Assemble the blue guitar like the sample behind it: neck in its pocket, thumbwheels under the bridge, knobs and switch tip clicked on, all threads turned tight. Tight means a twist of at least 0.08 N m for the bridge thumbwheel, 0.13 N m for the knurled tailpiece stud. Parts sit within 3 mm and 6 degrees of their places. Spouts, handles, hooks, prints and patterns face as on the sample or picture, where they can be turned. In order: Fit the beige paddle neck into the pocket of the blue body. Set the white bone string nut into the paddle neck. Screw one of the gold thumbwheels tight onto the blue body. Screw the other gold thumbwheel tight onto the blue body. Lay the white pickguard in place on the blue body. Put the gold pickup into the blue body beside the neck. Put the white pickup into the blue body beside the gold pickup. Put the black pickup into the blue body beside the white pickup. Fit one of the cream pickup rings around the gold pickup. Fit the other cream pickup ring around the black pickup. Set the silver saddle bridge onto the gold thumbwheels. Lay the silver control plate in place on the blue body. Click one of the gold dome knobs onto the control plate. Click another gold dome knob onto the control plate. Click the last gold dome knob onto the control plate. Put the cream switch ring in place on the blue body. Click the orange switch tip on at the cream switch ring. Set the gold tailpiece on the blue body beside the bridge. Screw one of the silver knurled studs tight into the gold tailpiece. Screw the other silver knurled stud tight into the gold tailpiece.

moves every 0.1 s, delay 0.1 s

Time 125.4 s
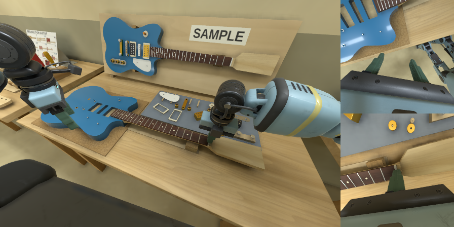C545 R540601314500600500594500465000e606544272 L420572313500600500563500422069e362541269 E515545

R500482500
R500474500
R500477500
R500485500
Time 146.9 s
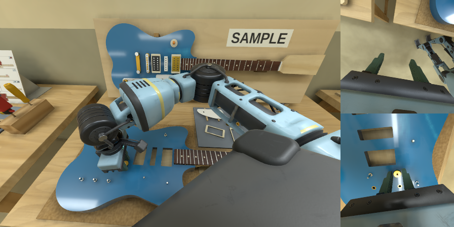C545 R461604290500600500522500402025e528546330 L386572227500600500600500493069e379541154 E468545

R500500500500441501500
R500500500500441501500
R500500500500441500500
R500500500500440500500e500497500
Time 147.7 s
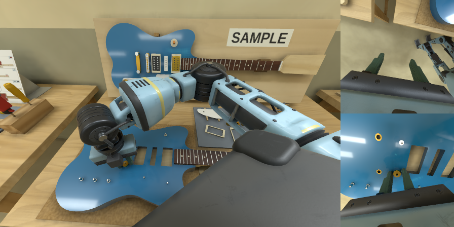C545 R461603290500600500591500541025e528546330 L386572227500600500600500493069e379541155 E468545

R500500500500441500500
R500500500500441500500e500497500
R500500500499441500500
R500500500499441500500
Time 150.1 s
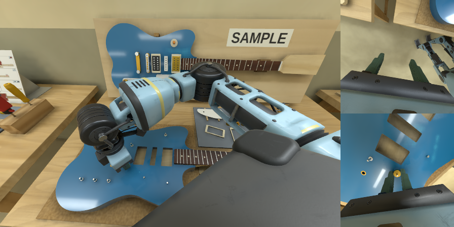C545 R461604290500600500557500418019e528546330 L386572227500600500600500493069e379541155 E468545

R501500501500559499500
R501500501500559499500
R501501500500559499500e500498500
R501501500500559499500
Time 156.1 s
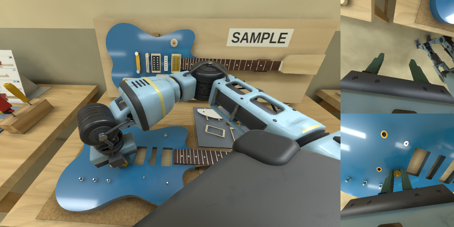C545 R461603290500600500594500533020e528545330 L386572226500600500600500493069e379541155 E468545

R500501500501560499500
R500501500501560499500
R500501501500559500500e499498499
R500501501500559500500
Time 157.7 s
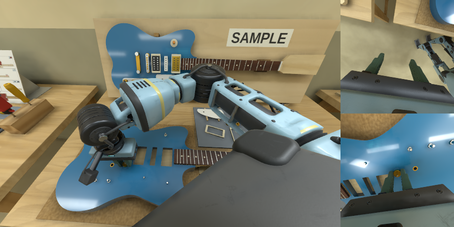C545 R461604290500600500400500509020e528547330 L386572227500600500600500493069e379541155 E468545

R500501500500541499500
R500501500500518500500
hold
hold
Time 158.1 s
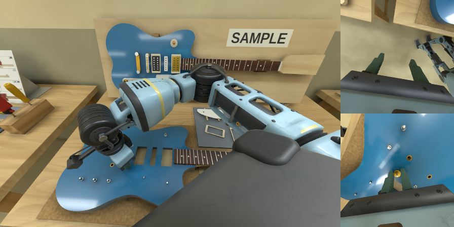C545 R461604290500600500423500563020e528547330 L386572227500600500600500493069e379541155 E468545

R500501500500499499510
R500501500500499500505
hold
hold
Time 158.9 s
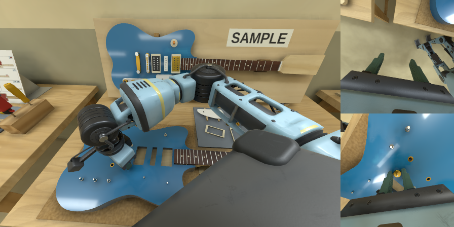C545 R461604290500600500413500549025e528547330 L386572227500600500600500493069e379541155 E468545

R500500500500447500500
R500500500500448500500
R500499500500448500500
R500499500500447500500e500496500
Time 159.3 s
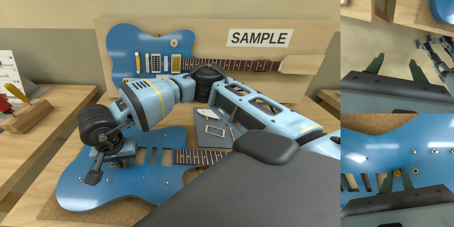C545 R461604290500600500404500473025e528547330 L386572227500600500600500493069e379541155 E468545

R500500500500447500500
R500500500500447500500
R500500500499447500500
R500500501499448501500
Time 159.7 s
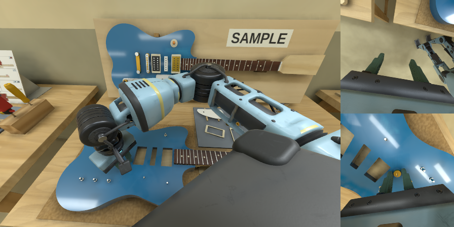C545 R461604290500600500452500412025e528546330 L386572227500600500600500493069e379541155 E468545

R500500501500448501500
R500500500500447500500
R500500499500447500475
R500500500500463500500e501497501
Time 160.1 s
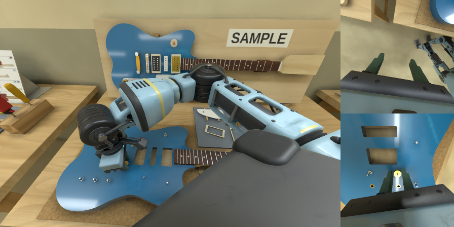C545 R461604291500600500529500404025e528547330 L386572227500600500600500493069e379541155 E468545

R500500500500485500500
R500500500500497500500
hold
R500500500500516500500
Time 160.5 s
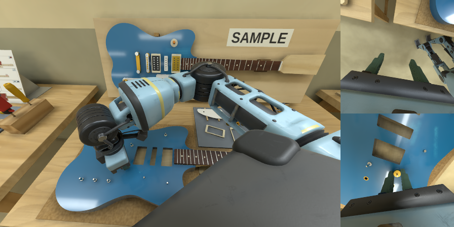C545 R461603290500600500550500414019e528546330 L386572227500600500600500493069e379541155 E468545

R500500500500538500500
R500500500500549500500
R500500500500552500500
R500500500500553500500e500498500
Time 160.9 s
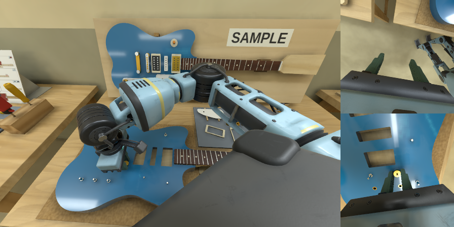C545 R461603290500600500497500400019e528546330 L386572227500600500600500493069e379541155 E468545

R500500500500553500500
R500500501500553499500
R500500501500553499500
R500501501501553500500
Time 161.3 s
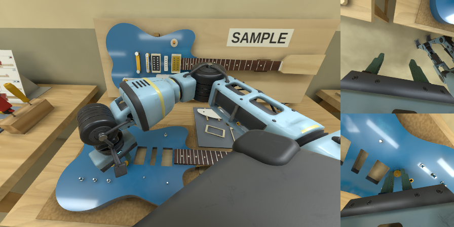C545 R461603290500600499426500432019e528546330 L386572227500600500600500493069e379541155 E468545

R500501501501553500500
R500501501500553499500e500498500
R500501501500553499500
R500501500500538499500
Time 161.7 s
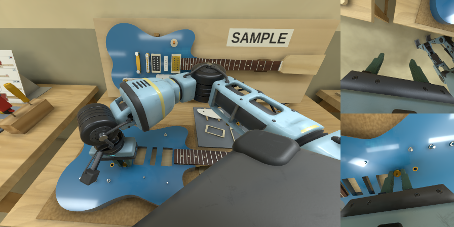C545 R461604291500600500400500504020e529547330 L386572227500600500600500493069e379541155 E468545

R500500499500517500500
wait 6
R499500499
hold
hold
R500500499500522500500
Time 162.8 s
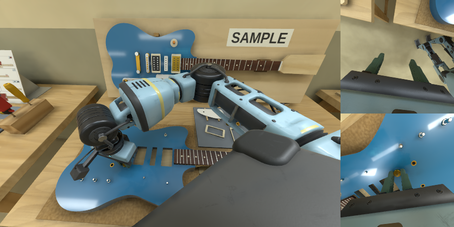C545 R461604290500600500404500529019e528546330 L386572227500600500600500493069e379541154 E468545

R500500499500540500500
R500500500500531500500
hold
hold
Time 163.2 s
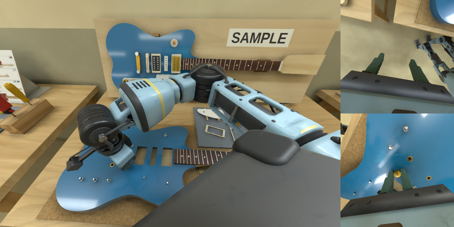C545 R461604290500600500421500562020e528547330 L386572227500600500600500493069e379541155 E468545

hold
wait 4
R501500501500501500510
R501500501500501500505
hold
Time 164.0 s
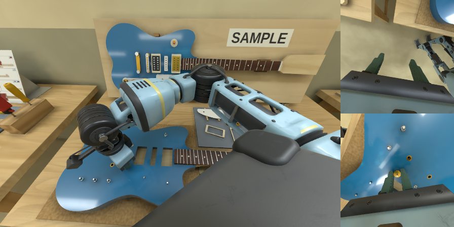C545 R461604290500600500423500563026e529547330 L386572227500600500600500493069e379541155 E468545

hold
hold
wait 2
R499492500
R500483500500499500500
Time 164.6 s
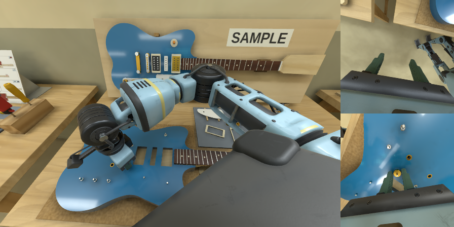C545 R461603290500600500423500563025e529547330 L386572227500600500600500493069e379541155 E468545

R503473502500498500500
R509470504500495500506
R520477510500489500500
R532490515500482499500
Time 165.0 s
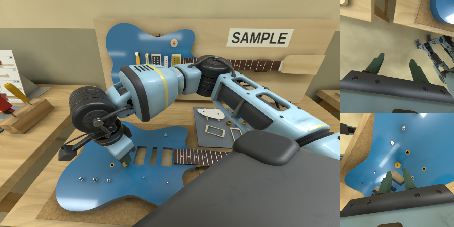C545 R464592292499600500419499558031e531542331 L386572227500600500600500493069e379541155 E468545

R542497519500477500500
R547501522500474500500e551501511
R549502523500473500500e556502508
R549502523500473499500e556503504
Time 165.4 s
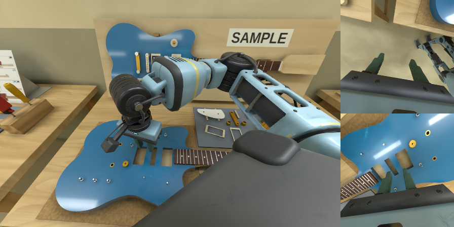C545 R482591301500600500404499527031e549541336 L386572227500600500600500493069e379541154 E468545

R548502522500473499500e557503500
R548501522500473500500
R548501523500473500500
R549501523500473499500
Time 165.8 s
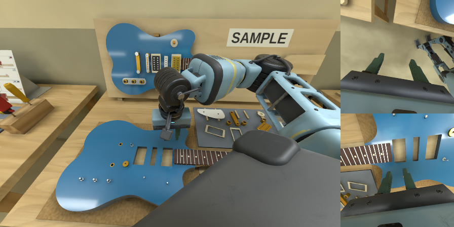C545 R504592311499600500401499486031e574543336 L386572227500600500600500493069e379541154 E468545

R549501521500472499500
R549502519500472500500
R549502518500472500500
R550501516500472499500
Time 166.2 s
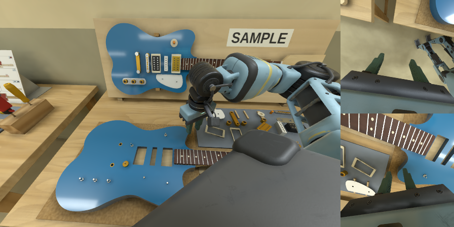C545 R525592321499600500415499447031e600545328 L386572227500600500600500493069e379541154 E468545

R551501514500472499500
R551501511500471500500
R552501508500471500500
R552501506500471500500
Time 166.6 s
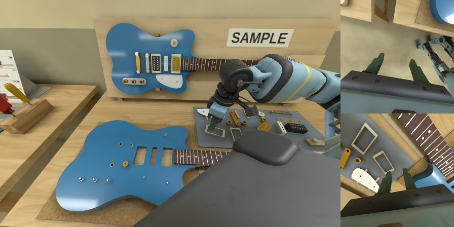C545 R548593327500600500444500417031e621545313 L386572227500600500600500493069e379541154 E468545

R552502503500472500500
R552502501500472500500e529501451
R553501498500472499500
R552501496500472500500
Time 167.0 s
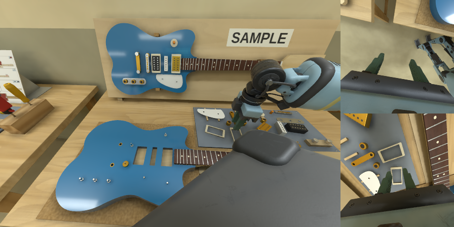C545 R571593328499600500483500401031e637544291 L386572227500600500600500493069e379541155 E468545

R553501493500472500500
R552501491500472499500e512502450
R552501491500472499500e508504453
R552501490499472500500e505503455
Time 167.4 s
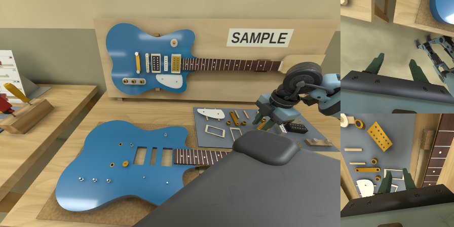C545 R594594325500600500524500403031e644544269 L386572227500600500600500493069e379541155 E468545

R553501490500472500500e501501460
R553501490500472500500e500501462
R552502490500473499500e498502469
R551505490500476499500e497502474
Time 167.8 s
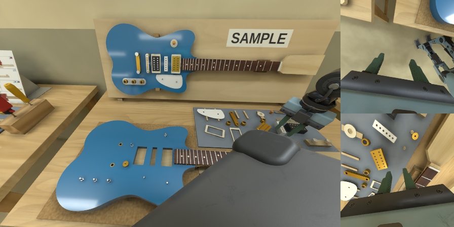C545 R617595321499600500561501421031e646546250 L386572227500600500600500493069e379541155 E468545

R547509491500483500500e497502479
R542512492500490500500e498502483
R531512494500495499500e498502490
R520509496e499501495
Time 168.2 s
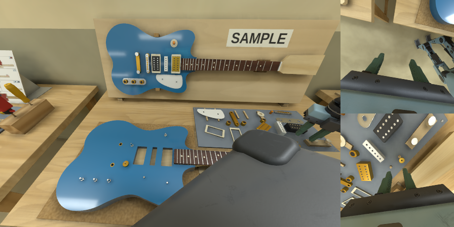C545 R637600318499600500577501436031e644547241 L386572227500600500600500493069e379541155 E468545

R510505498
hold
hold
hold
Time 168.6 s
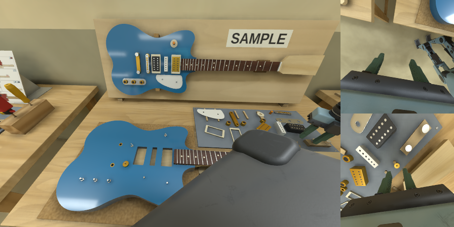C545 R641602317500600500577500437031e644548239 L386572227500600500600500493069e379541155 E468545

hold
hold
R500506500
R500514500
R500523500
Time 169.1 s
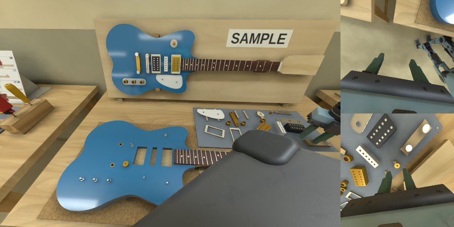C545 R641602317500600500577500437031e644548239 L386572227500600500600500493069e379541155 E468545

R500528500e500508502
R500524500e500508501
R500517500e499507501
R500509500e500503501 Le499505502
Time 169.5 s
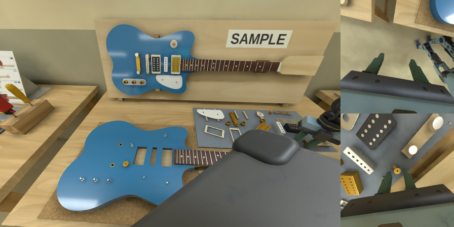C545 R641613317500600500577500437031e644551240 L386573227500600500600500493069e379541155 E468545

hold
hold
R500501500500500500479
hold
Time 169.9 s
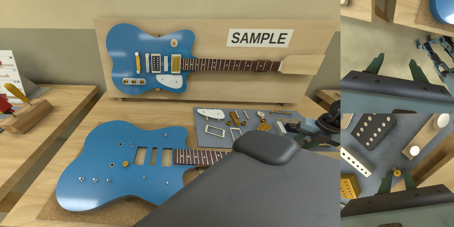C545 R641615317500600500577500437031e644550239 L386572227500600500600500493069e379541155 E468545

hold
hold
hold
hold
R500492500
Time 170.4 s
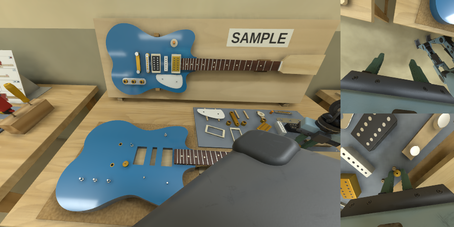C545 R641615317500600500577500437020e644550239 L386572227500600500600500493069e379541155 E468545

R500482500
R499468500e500493500
R496458501499498500500e501491501
R487462502499495500500e501492505
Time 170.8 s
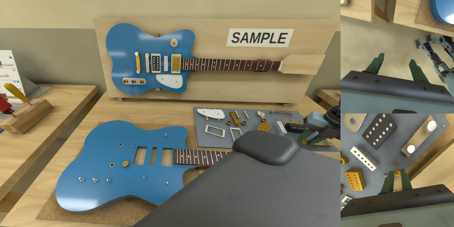C545 R641604317500600500578500437020e644548239 L386572227500600500600500493069e379541155 E468545

R477473505500491500500
R463486507500485500500
R451495509500481501500
R445500510499479501500e503501528
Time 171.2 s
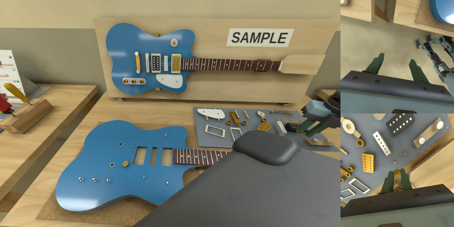C545 R628594319501600500587500452020e645545242 L386571226500600500600500493069e379541155 E468545

R444501510499479500500e503503533
R445501510500479500500e501501537
R445500510500478501500e499501541
R444500509500478501500
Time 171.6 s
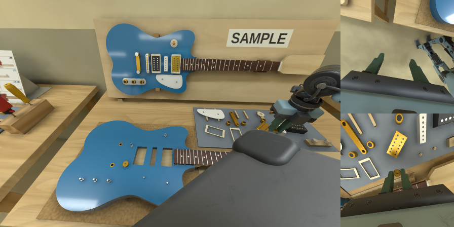C545 R600594324501600500599499486020e645546261 L386572227500600500600500493069e379541155 E468545

R444500509500479501500
R444501507500479501500
R445500506500478501500
R445500504500478500500
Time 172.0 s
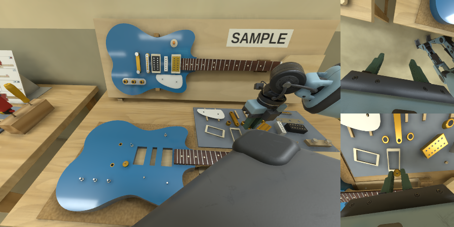C545 R579594326500600500599500515020e642545278 L386572227500600500600500493069e379541155 E468545

R444501502500478500500
R443500501500478501500
R444500500500478501500
R444500498500479501500
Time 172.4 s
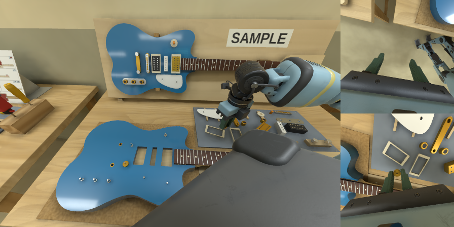C545 R554594327500600500588500547020e630545302 L386572227500600500600500493069e379541155 E468545

R444500496500479501500e453500546
R444500494500478500500e448498543
R445500493500478500500e447498537
R445500491500479501500e445499531
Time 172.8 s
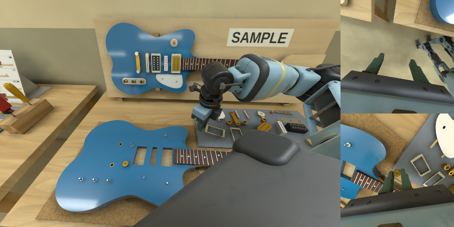C545 R529594324501600500568499573020e610544322 L386571226500600500600500493069e379541155 E468545

R445500490500479501500e443500526
R445501489500478500500e441501522
R444500488500478501500e439500516
R445500488500479501500e442499511
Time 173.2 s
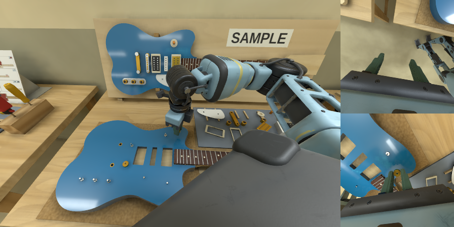C545 R505594319501600500541500591020e584544334 L386572227500600500600500493069e379541155 E468545

R445500488500479501500
R445500488500478500500
R446500488500479500500
R449503489500483501500
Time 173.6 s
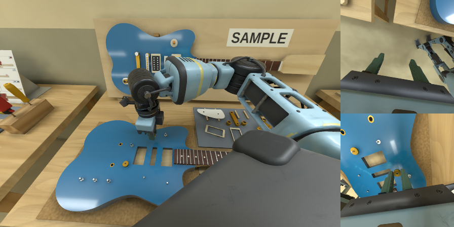C545 R481594313501600500510500600020e558544337 L386572227500600500600500493069e379541155 E468545

R454505490500488501500
R466506492500493501500
R478506495
R490503498
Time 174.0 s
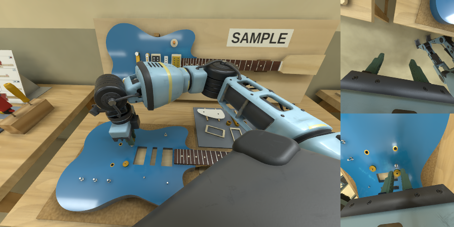C545 R463596309500600500494500600020e538546334 L386572227500600500600500493069e379541155 E468545

R498501500500500500500
hold
hold
R501504500
R501508500
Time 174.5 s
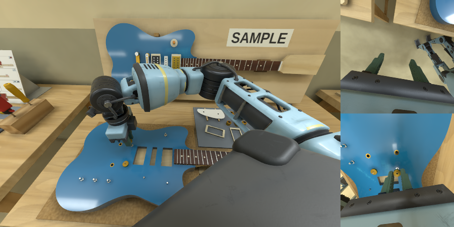C545 R462597309500600500493500600020e536546333 L386572227500600500600500493069e379541155 E468545

R501509500
R501507500
R500504500
hold
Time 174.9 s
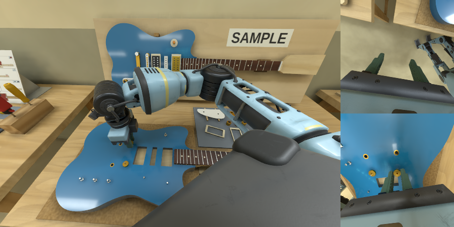C545 R462600309500600500494500600020e536548333 L386572227500600500600500493069e379541155 E468545

hold
hold
R500503500
R500506500e500499500
R500507500
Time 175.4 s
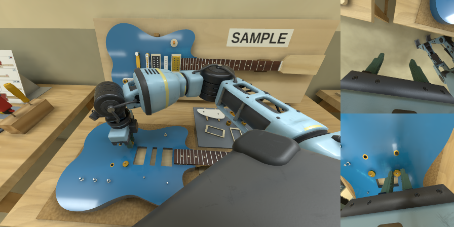C545 R462601309500600500494500600020e536548333 L386572227500600500600500493069e379541155 E468545

R500505500500504500500
R500503500500524500500
R500502500500546500500
R500502500500556500500
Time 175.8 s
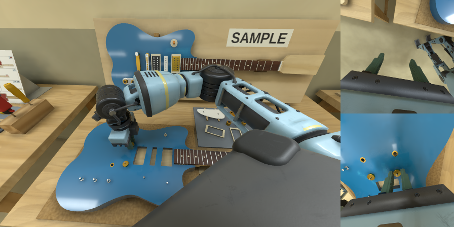C545 R462603309500600500509500600020e536549333 L386572227500600500600500493069e379541155 E468545

R500502500500558500500
R500502501500559500500
R500502501500559500500
R500502501500559500500e500500500
